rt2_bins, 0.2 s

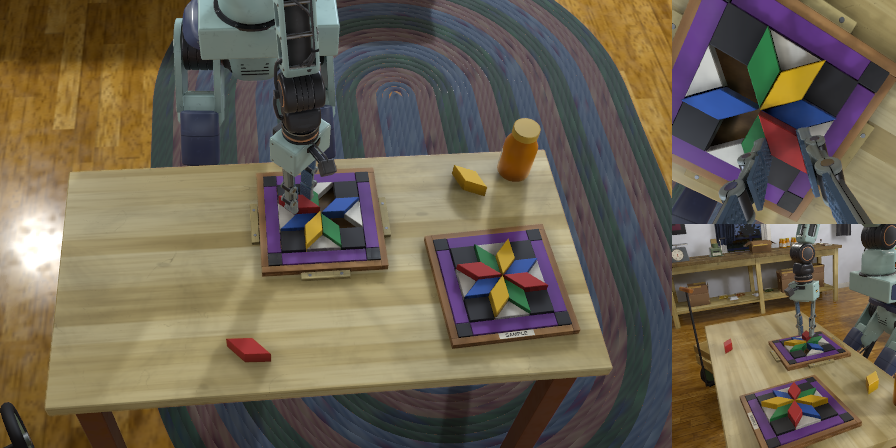R 384 68 64, 0 0 -100, 71 -70 0, 31. Base. Camera 1348 -12 1334, -57 9 -81, 10 99 4

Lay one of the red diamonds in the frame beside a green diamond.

0 128 128 125 128 128 128 209 128 128 128
